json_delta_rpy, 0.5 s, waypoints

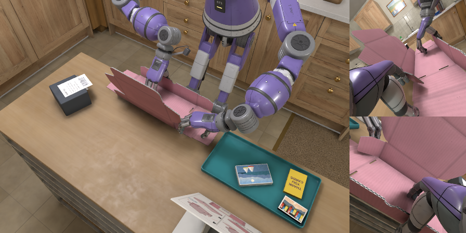R 452 -29 20, -8 1 -100, 100 -4 -8, 76, tips 15 1 125, 20 90 125, 3 94 124, -12 85 122. L 565 203 37, 8 -28 -96, -24 92 -30, 62, tips 15 -8 125, 21 -85 125, 4 -86 125, -12 -87 122. Base. Camera 1086 476 864, -51 -35 -79, -56 83 0

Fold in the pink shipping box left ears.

{"right": {"position": {"x": -5.3, "y": -2.0, "z": -11.9}, "rotation": {"roll": -0.4, "pitch": 2.7, "yaw": 0.1}, "grip": 0.76, "thumb": {"thumb_x": 0.1, "thumb_y": 0.1, "thumb_z": 0.1}, "index": {"index_x": 0.5, "index_y": -3.5, "index_z": 0.8}, "middle": {"middle_x": 0.4, "middle_y": -2.6, "middle_z": 1.0}, "ring": {"ring_x": 0.0, "ring_y": -0.2, "ring_z": 0.0}}, "left": {"position": {"x": -10.9, "y": -51.3, "z": 26.0}, "rotation": {"roll": -1.0, "pitch": -0.1, "yaw": -13.5}, "thumb": {"thumb_x": 0.1, "thumb_y": 0.3, "thumb_z": 0.0}, "index": {"index_x": 1.4, "index_y": -0.3, "index_z": 0.0}, "middle": {"middle_x": -0.1, "middle_y": -0.3, "middle_z": 0.0}, "ring": {"ring_x": 0.0, "ring_y": 0.7, "ring_z": 0.0}}}
